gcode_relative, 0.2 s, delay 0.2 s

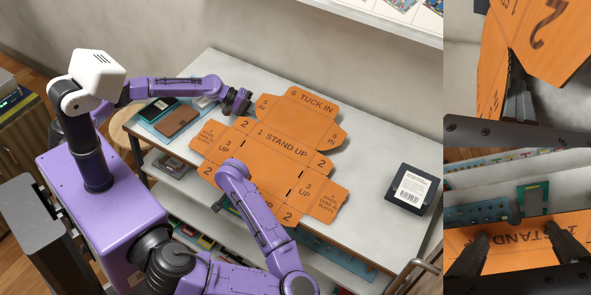R 428 -99 20, 37 13 -92, -31 95 1, 90. L 707 111 22, 51 -78 -37, -20 32 -93, 0. Base. Camera -91 -623 1131, 40 49 -77, 77 -63 0

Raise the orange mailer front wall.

T1 G91 G1 X21.6 Y14.2 Z4.0 A3.4 B-9.0 C1.4 S89.9
T2 G91 G1 X-0.3 Y-0.4 Z0.4
